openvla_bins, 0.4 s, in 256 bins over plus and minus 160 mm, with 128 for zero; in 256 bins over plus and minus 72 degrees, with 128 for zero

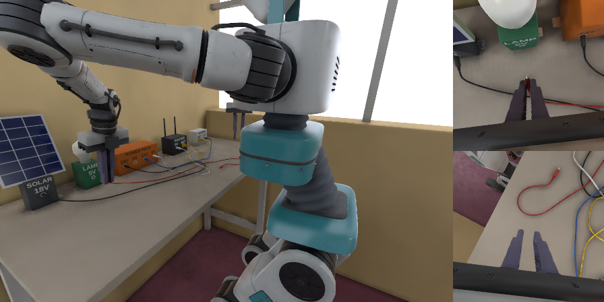R 59 -72 1043, -4 99 13, -99 -6 14, 21. L -388 90 677, -17 91 38, 50 -26 83, 9. Base. Camera 352, 2 -95 -30

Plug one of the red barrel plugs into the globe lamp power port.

128 128 128 128 128 128 43 115 126 136 128 128 128 0 128 128 128
